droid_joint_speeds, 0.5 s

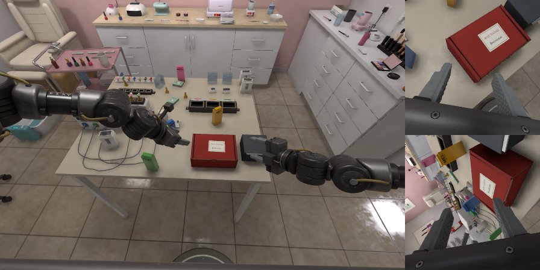R joints 64 58 -106 126 8 -36 -6, 506 -185 202, 67 52 -52, -55 -12 -83, 60. L joints 88 34 -110 112 -33 -24 -74, 550 93 205, 40 -47 -79, -76 -65 0, 60. Torso joints 891. Base. Camera 126 1 741, 63 1 -78, 2 -100 0

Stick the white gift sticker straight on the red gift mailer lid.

done
